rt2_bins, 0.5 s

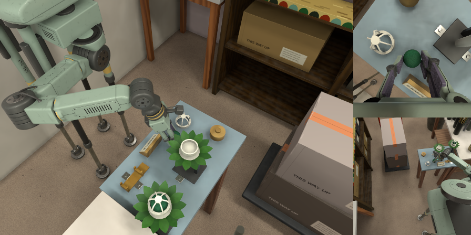R 668 -86 878, 27 21 -94, 61 -79 0, 42. Base. Camera 960 -496 1669, -33 49 -81, 84 54 -1

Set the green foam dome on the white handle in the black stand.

0 123 127 170 128 128 123 168 128 128 128
